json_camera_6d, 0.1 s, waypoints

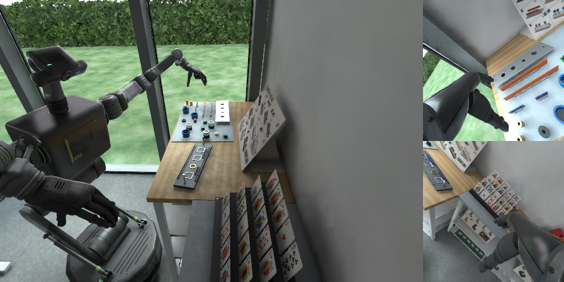R -287 179 507, 3 83 55, 99 -12 12, 96, tips 15 -12 123, 21 106 124, 4 106 125, -13 107 122, -28 104 102. L -102 -384 1477, 10 83 54, -99 7 8, 96, tips 15 12 123, 23 -106 124, 6 -106 125, -10 -40 66, -21 -39 60. Base. Camera 654, -3 -83 -55
{"right": {"position": [-0.287, 0.179, 0.507], "rotation": [-0.162, -0.539, 0.827, 0.986, -0.117, 0.117], "gripper": 0.096, "thumb": [0.015, -0.012, 0.123], "index": [0.021, 0.106, 0.124], "middle": [0.004, 0.106, 0.125], "ring": [-0.013, 0.107, 0.122], "little": [-0.028, 0.104, 0.102]}, "left": {"position": [-0.102, -0.384, 1.477], "rotation": [-0.031, 0.550, -0.835, -0.994, 0.067, 0.081], "gripper": 0.096, "thumb": [0.015, 0.012, 0.123], "index": [0.023, -0.106, 0.124], "middle": [0.006, -0.106, 0.125], "ring": [-0.010, -0.040, 0.066], "little": [-0.021, -0.039, 0.060]}, "base": [0.000, 0.000, 0.000]}

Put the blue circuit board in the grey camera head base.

{"right": {"position": [-0.287, 0.179, 0.507], "rotation": [-0.159, -0.540, 0.826, 0.987, -0.113, 0.115], "gripper": 0.096, "thumb": [0.015, -0.012, 0.123], "index": [0.021, 0.106, 0.124], "middle": [0.004, 0.106, 0.125], "ring": [-0.013, 0.107, 0.122], "little": [-0.028, 0.104, 0.102]}, "left": {"position": [-0.101, -0.341, 1.506], "rotation": [-0.035, 0.551, -0.834, -0.994, 0.063, 0.084], "gripper": 0.078, "thumb": [0.015, 0.000, 0.124], "index": [0.023, -0.089, 0.125], "middle": [0.006, -0.093, 0.125], "ring": [-0.010, -0.040, 0.066], "little": [-0.021, -0.039, 0.060]}, "base": [0.000, -0.001, -0.001]}
